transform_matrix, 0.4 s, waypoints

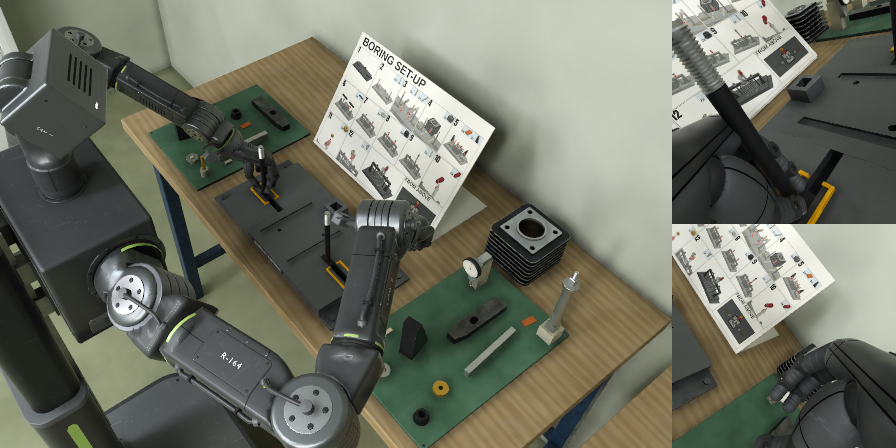R 469 -300 260, 0 0 -100, 94 34 0, 26, tips 13 20 105, 20 59 105, 5 59 105, -9 33 55, -18 33 50. L 468 145 45, -6 -31 -95, -87 49 -10, 3, tips 13 -31 104, 20 -44 105, 5 -48 105, -9 -36 47, -18 -35 42. Base. Camera -51 -797 1162, 40 52 -76, 79 -61 0
right matrix: -0.343 0.939 -0.001 0.469 0.939 0.343 -0.002 -0.300 -0.001 -0.001 -1.000 0.260; gripper: 0.026; thumb: 0.013 0.020 0.105; index: 0.020 0.059 0.105; middle: 0.005 0.059 0.105; ring: -0.009 0.033 0.055; little: -0.018 0.033 0.050
left matrix: -0.493 -0.868 -0.058 0.468 -0.819 0.485 -0.306 0.145 0.294 -0.104 -0.950 0.045; gripper: 0.003; thumb: 0.013 -0.031 0.104; index: 0.020 -0.044 0.105; middle: 0.005 -0.048 0.105; ring: -0.009 -0.036 0.047; little: -0.018 -0.035 0.042
base: 0.000 0.000 0.000

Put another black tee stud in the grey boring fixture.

right matrix: -0.343 0.939 0.000 0.469 0.939 0.343 -0.001 -0.300 -0.001 -0.001 -1.000 0.260; gripper: 0.027; thumb: 0.013 0.020 0.104; middle: 0.005 0.058 0.105; little: -0.018 0.032 0.050
left matrix: -0.493 -0.868 -0.058 0.468 -0.818 0.486 -0.307 0.132 0.294 -0.104 -0.950 0.044; gripper: 0.000; thumb: 0.014 -0.042 0.100; index: 0.019 -0.040 0.103; middle: 0.005 -0.042 0.102
